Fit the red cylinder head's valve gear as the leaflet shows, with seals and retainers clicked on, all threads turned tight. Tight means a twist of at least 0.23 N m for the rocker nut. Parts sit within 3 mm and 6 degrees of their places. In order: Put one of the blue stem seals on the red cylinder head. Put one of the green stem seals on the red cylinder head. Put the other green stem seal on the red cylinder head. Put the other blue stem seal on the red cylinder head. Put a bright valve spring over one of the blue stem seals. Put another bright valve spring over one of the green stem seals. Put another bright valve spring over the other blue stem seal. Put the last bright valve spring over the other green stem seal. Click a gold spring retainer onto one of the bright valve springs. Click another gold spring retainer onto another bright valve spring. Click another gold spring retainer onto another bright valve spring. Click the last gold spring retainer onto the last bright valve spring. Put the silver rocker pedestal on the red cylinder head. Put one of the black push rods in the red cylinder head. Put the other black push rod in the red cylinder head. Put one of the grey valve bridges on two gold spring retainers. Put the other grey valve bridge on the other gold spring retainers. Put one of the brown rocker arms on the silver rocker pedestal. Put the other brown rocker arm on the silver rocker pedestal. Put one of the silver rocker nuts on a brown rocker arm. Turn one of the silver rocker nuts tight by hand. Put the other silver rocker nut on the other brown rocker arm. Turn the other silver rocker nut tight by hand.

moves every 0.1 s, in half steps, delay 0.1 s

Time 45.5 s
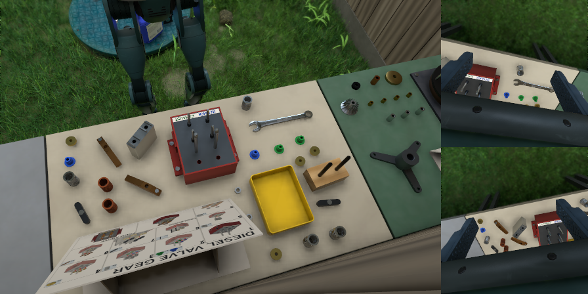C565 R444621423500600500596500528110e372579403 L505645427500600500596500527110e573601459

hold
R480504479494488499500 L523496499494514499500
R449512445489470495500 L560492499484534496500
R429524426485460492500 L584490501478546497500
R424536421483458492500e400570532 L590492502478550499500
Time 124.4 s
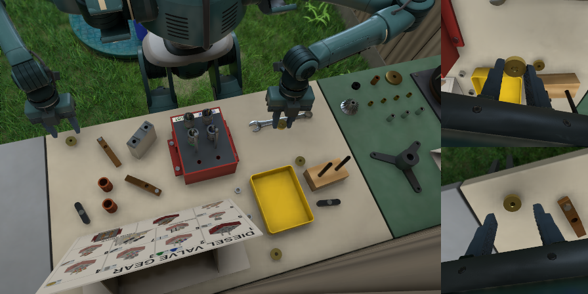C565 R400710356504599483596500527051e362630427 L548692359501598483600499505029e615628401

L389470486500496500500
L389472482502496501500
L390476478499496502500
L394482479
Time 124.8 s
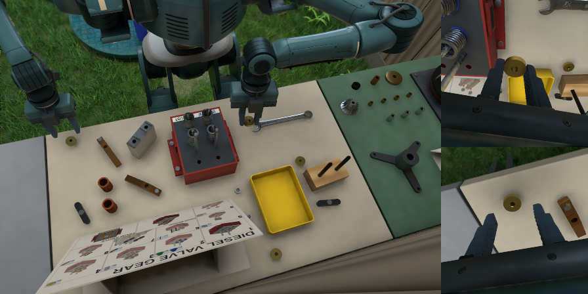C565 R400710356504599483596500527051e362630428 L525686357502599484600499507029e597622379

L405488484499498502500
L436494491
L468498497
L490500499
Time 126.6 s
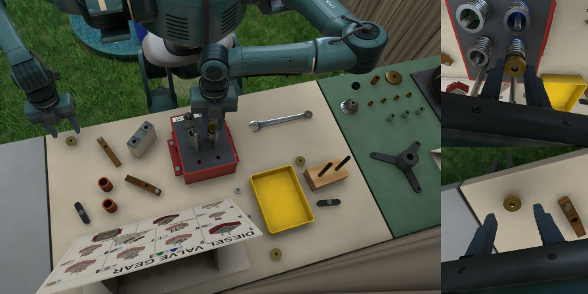C565 R400710356504599483596500527051e362630428 L504689354501599483600500509029e577623366

L500522500
L501524498
L501532498
L502532499
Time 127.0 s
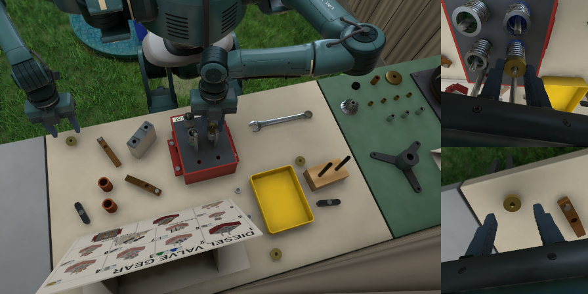C565 R400710357504598483596500527051e362630428 L503690354501598482600500509029e577624366

hold
L502528499502500499500
hold
L502526499
L501512498
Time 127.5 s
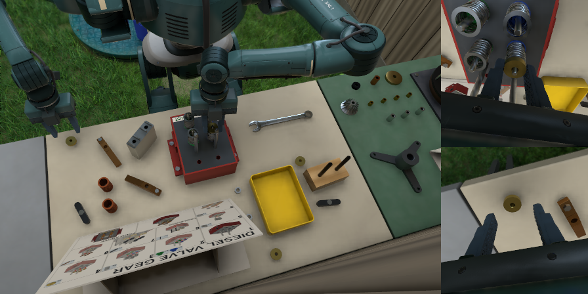C565 R400710357504598483596500527051e362630428 L503690354501598482600501509029e578624366

L501496498
L501494498
L501492498
hold
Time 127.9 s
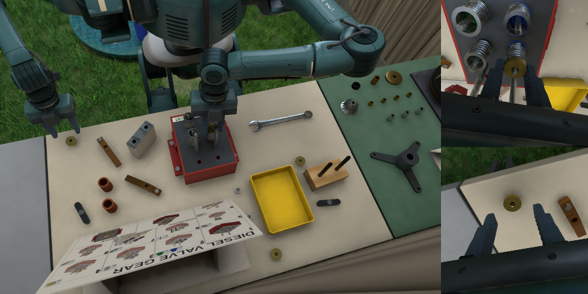C565 R400710356504599483596500527051e362630428 L503690354501599484600501509029e578624366

hold
L501492498499500498511
hold
L501498502
hold
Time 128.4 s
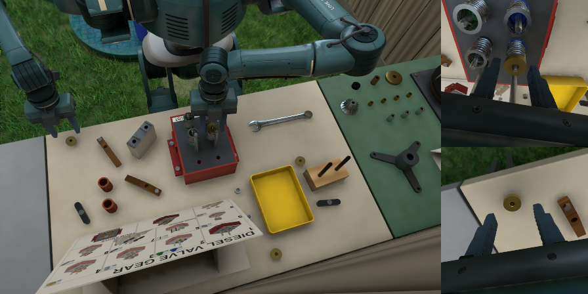C565 R400710356504599483596500527051e362630428 L504689353502599483600500510040e577623366

L500494500
L501456496
L507418490498502501500
L524414468496504501500
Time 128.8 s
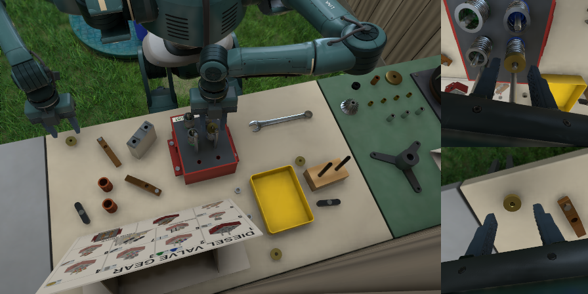C565 R400710356504599483596500527051e362630428 L504686353502599483600499510040e577621366

L542434442496506499513
L557464421496506499500
L563490414494506500500
L563512412494506500500
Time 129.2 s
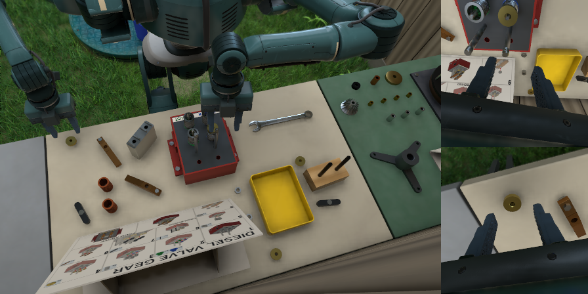C565 R400710356504599483596500527051e362630428 L512671342501598480600500506053e584616371

L563524412494506500500e529518515
L561534414494506500500
L560540418492506498500
L557548419492504498500
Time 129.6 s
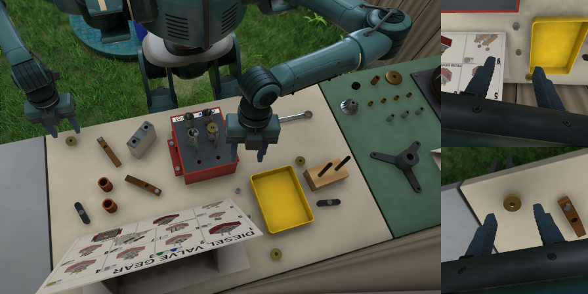C565 R400710356504599483596500527051e362630428 L525676323500597476600500501053e591620374

L557552421494504500500
L554556422494506500500
L554556424494506500500
L551558425494504500500
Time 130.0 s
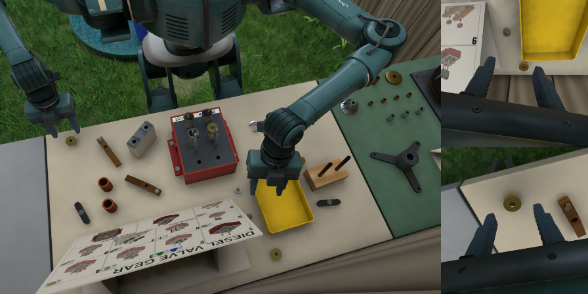C565 R400710356504599483596500527051e362630428 L537687306499596472600500497053e592628374

L552560424494504500500
L552556424494506500500
L549552425494506500500
L521544437
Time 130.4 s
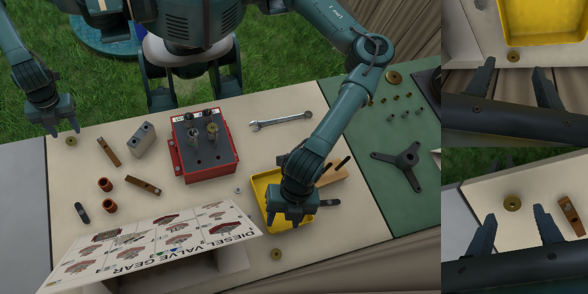C565 R400710356504599483596500527051e362630428 L548699290498595468600500493053e589636371

L489538453
L472532462
L472530469
L481520480
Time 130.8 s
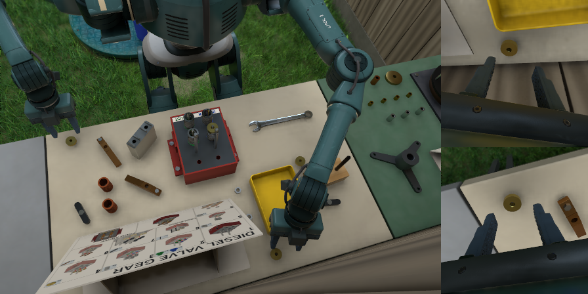C565 R400710356504599483596500527051e362630428 L549707279498594467600500492053e579642366

L491510489
hold
hold
hold
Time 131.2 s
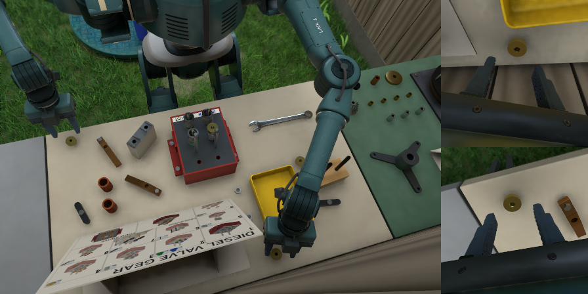C565 R400710356504599483596500527051e362630428 L547710276498594467600500492053e573644364

hold
L501526498498500501500
L503550497
L503552497
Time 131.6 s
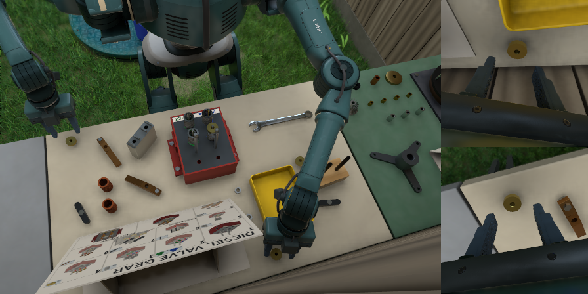C565 R400710356504599483596500527051e362630428 L547715276497594466600500492053e573647364

L501536498
L498518499
hold
hold
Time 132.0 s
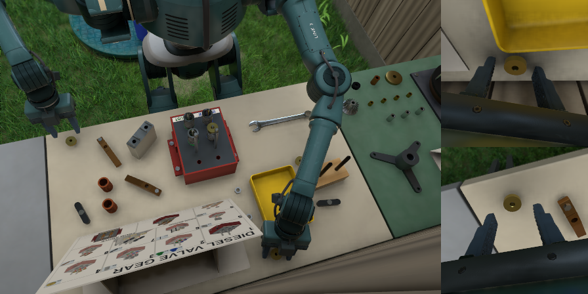C565 R400710356504599483596500527051e362630428 L547720276497594466600500492053e571650364

L500500500500500500465
hold
hold
hold
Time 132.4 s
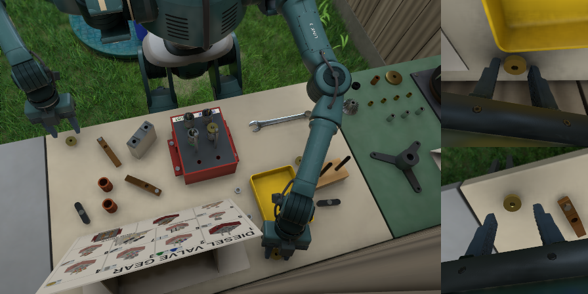C565 R400710356504599483596500527051e362630428 L547720276497594466600500492036e571650364

hold
hold
L500494500
L500470500
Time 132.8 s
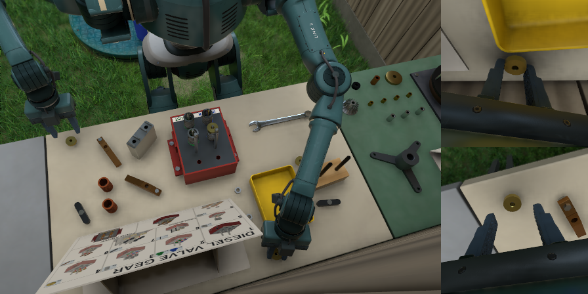C565 R400710356504599483596500527051e362630428 L547720276497594466600500492028e571650364

L502442501
L504434507
L510442515
L523466534
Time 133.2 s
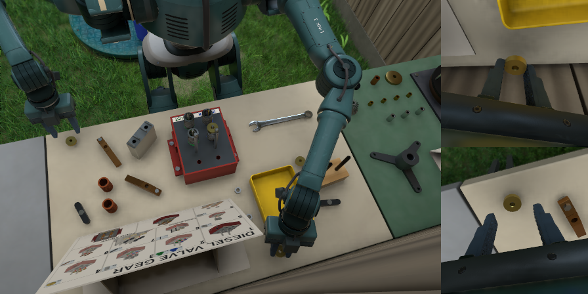C565 R400710356504599483596500527051e362630428 L548709277497594465600500492028e575645365

L530486553500502500500
L504490572500506500500
L471480585500512500500
L456468591500516500500
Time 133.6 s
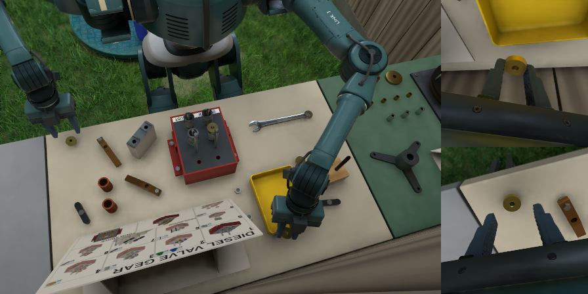C565 R400710356504599483596500527051e362630428 L549704291496594465599500488028e591639373

L458462592502516501500
L460460592502514501500
L458458592502514501500
L456458591502516501500e522466523
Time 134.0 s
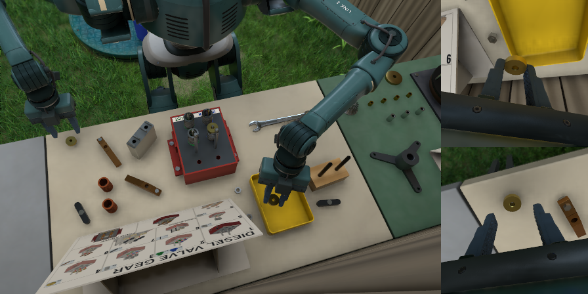C565 R400710356504599483596500527051e362630428 L542697308492593465598500478028e598635379

L454460591502516501500e517468520
L451462590502514501500
L447466587502514501500
L443468585500516500500
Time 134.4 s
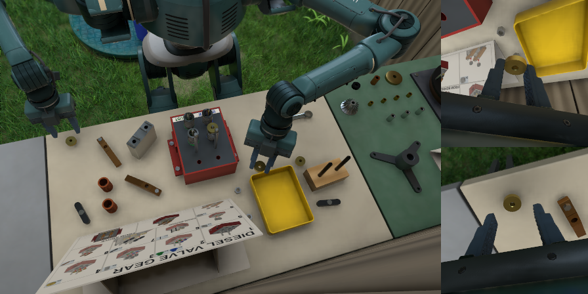C565 R400710356504599483596500527051e362630428 L531687330488594467594500467028e603628384

L439472586501516498500
L435478585500514500500
L432482582502514501500
L428486581502516501500
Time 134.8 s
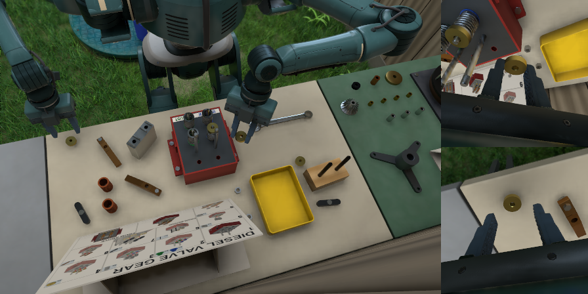C565 R400710356504599483596500527051e362630428 L519683346485594468591500458028e601625382

L425490578500518500500
L427500570500518500500
L435508558502518501500e441492460
L458508538502512501500
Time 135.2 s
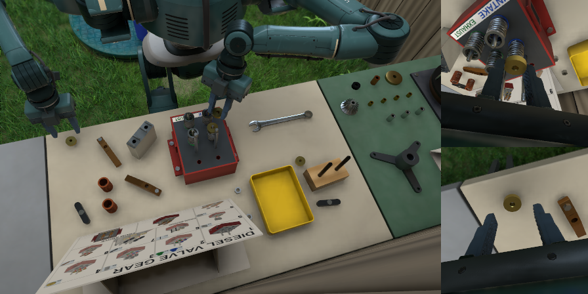C565 R400710356504599483596500527051e362630428 L504682362482594470585500447028e591623374

L478504518500506500500
hold
L498500501
hold
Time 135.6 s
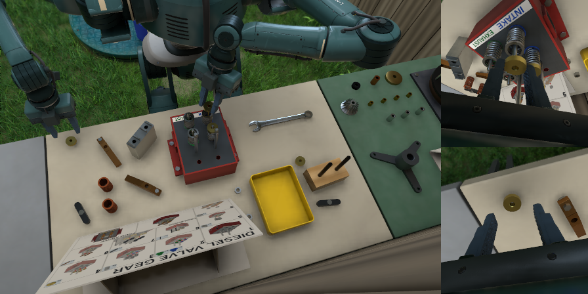C565 R400710356504599483596500527051e362630428 L500682366480594471582500443028e585622370

hold
L498506501
L495512503
L495518503
L499522502
L500514500
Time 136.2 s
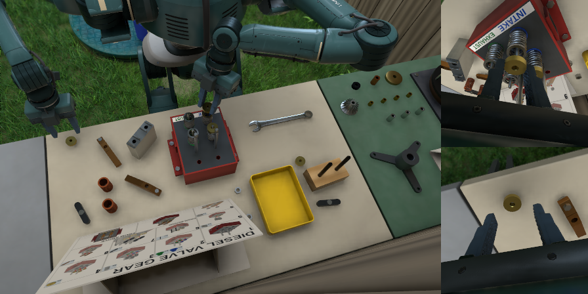C565 R400710356504599483596500527051e362630428 L499685366480594471582500443028e584623369

hold
hold
L500510500
L500518500
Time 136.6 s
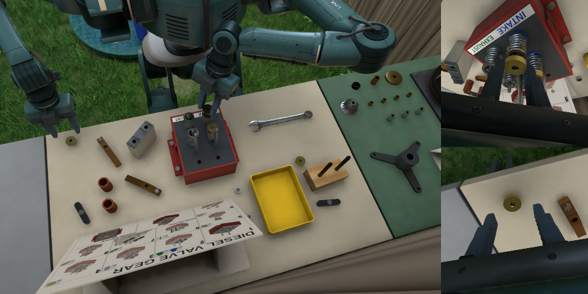C565 R400710356504599483596500527051e362630428 L499687366480594471583500443028e584625369

L500522500
L500520500
L502522501
L502530501
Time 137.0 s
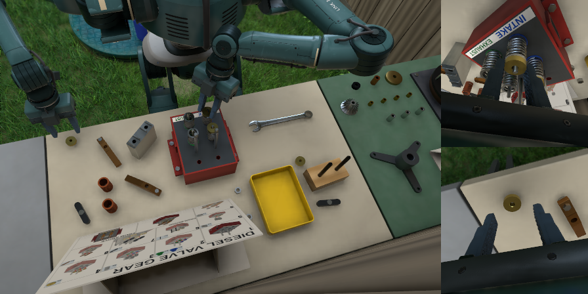C565 R400710356504599483596500527051e362630428 L499689366480593470583500443028e583627369

L499530502
hold
hold
L499512502
L499496502
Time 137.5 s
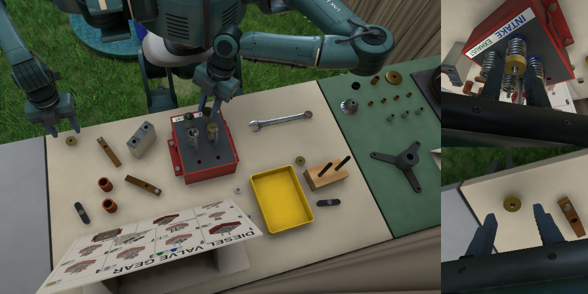C565 R400710356504598483596500527051e362630427 L499690366479593470582500443028e584627369

L499492502
hold
hold
hold
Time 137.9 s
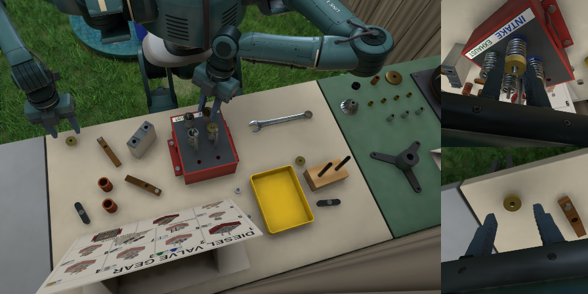C565 R400710356504599483596500527051e362630428 L499690366480594472582500443028e584627369

L499492502500502500511
hold
hold
hold
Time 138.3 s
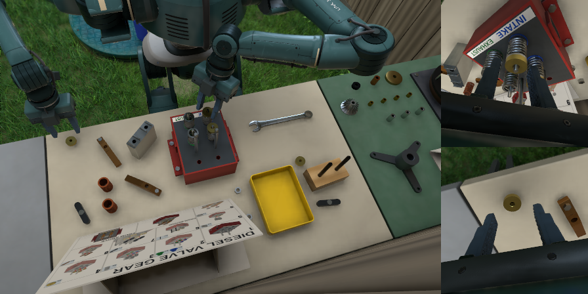C565 R400709356504599483596500527051e362630428 L499689366480594472582501443039e584626369

R499504498 L504494499500498500500
R498528491 L519462499500492500500
R498550485 L538432497501488498500
R497550489 L570436496502484499500
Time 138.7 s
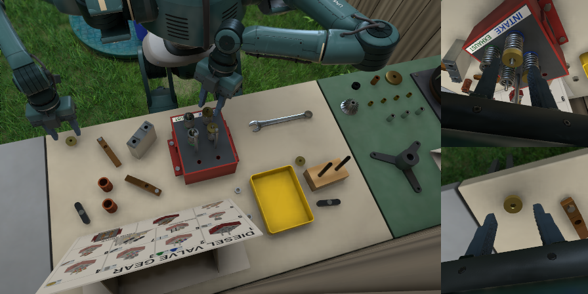C565 R400713355504599484596500527051e361630426 L502683366481594471584500446039e585624370

R499536496500500500466 L599458496504480499500
R502518501 L616474497504478499500
L616480497505478497500
L616482497505480497500e581504614
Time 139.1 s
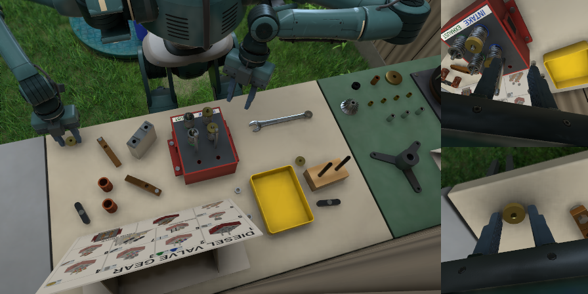C565 R400720354505599484596500527029e360631420 L526674365487595471592501460039e608620391

L616482497502480499500
L618482495502480499500
R500492500 L616482495505480497500
R500456500e505496531 L616480495505480497500
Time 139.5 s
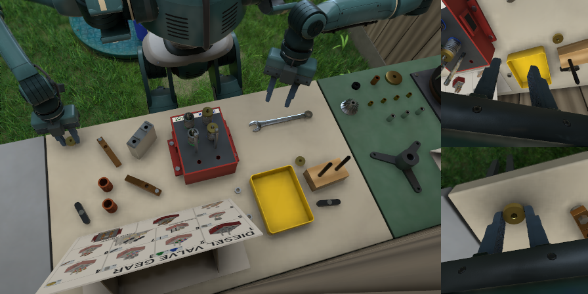C565 R399720354505599484596500527028e360631419 L547670364491596472596501472039e618622411

R503420497e510494538 L616478497504478499500
R519414477500498500500e502506501 L616478497502478499500
R537432453500496500500 L607480496502480499500
R553454434500496500500 L568488495502486499500
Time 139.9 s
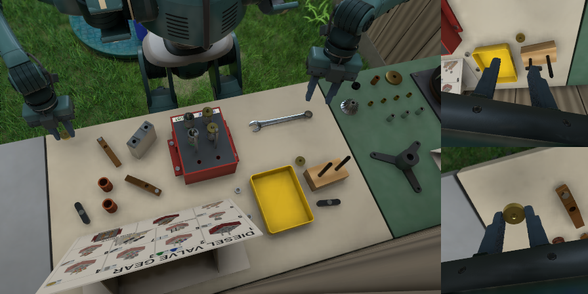C565 R402705351505598483596500528028e361631424 L572666363495596473599501487039e623627431

R567468428500496500500
R577476431500496500500
R584476435500494500500 L498500499501500498500
R589476447
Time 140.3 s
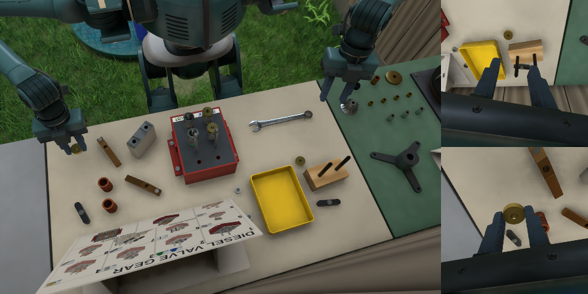C565 R417698337505599484595500531028e358634400 L577665362497597474600501492039e623628436

R592476456500496500500
R596476470500494500500
R601476482498494499500e547498389
R601478498498496499500e553492397
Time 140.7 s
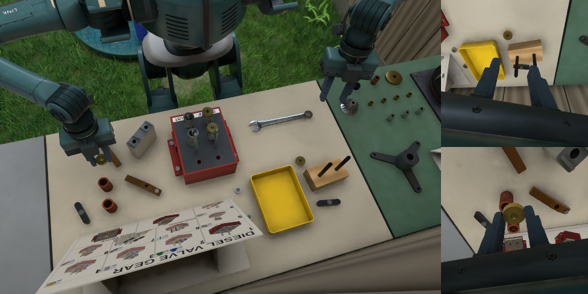C565 R437693329506599484594500534028e365635373 L577665362497597474600500492039e623628436

R600478513500496500500e563490406
R598478527500494500500e572490411
R597478537e577488416
R595480547500496500500e586486421
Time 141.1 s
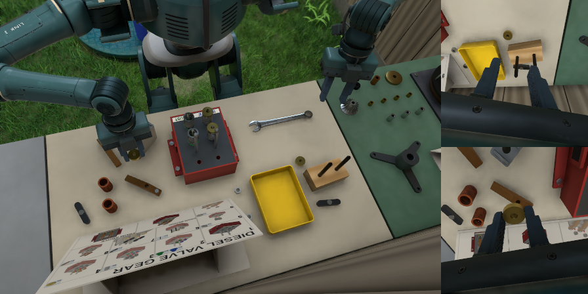C565 R461688334506599484593501537028e382632348 L577665362497597474600500492039e623628436

R590482554500494500500
R588482555501494498500
R589482551501496498500
R588484543500496500500
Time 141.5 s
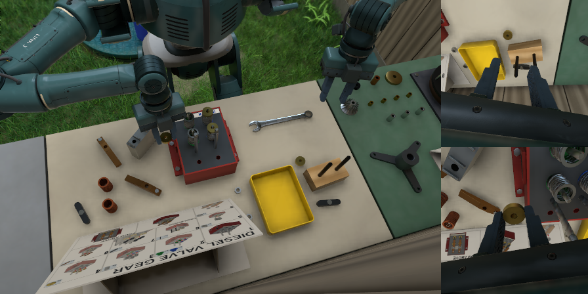C565 R478684344507599484592500540028e398630337 L577665362497597474600500492039e623628435

R581488530500496500500
R555492518
R529496509501498498500
R510498503
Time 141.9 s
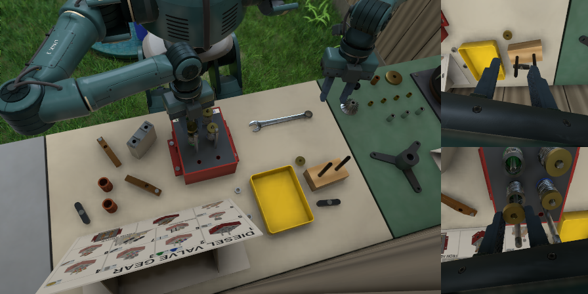C565 R492682350506599484591501542028e418628329 L578665362497597474600500492039e623628435

hold
hold
hold
R499508498
R499516498
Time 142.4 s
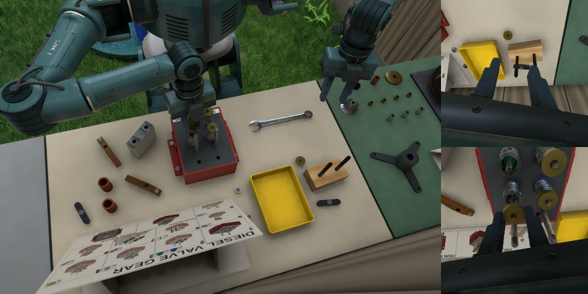C565 R493682350507599484590500543028e419628328 L577665362497597474600500492039e623628436

R499522498
R499522498
R498516499
hold
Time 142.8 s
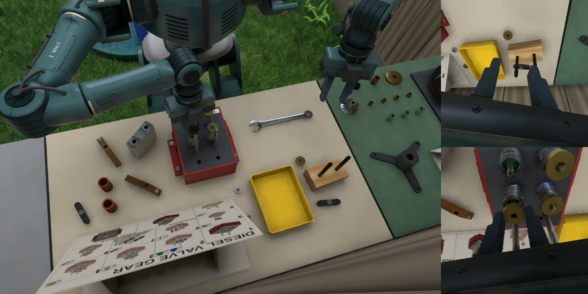C565 R493686350507599485590500543028e419630328 L577665362497597474600500492039e623628436

R500500500
hold
R500500500
R500508500
R500516500
R500522500
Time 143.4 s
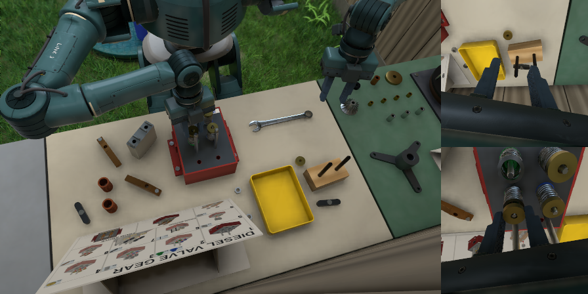C565 R493688350507599485590500543028e419631328 L577665362497597474600500492039e623628436

R500522500
R500526500
R500532500
R500532500
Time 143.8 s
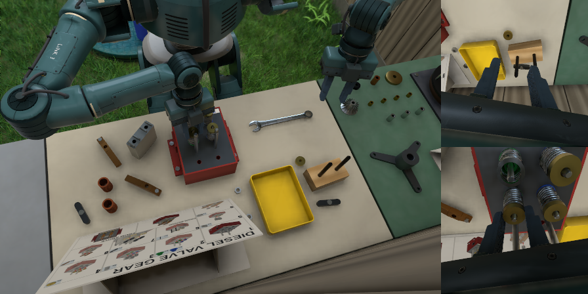C565 R493690350508598484590500543028e419633328 L577664363497597474600500492039e623628436

hold
hold
hold
R500512500e506498500
R500498500
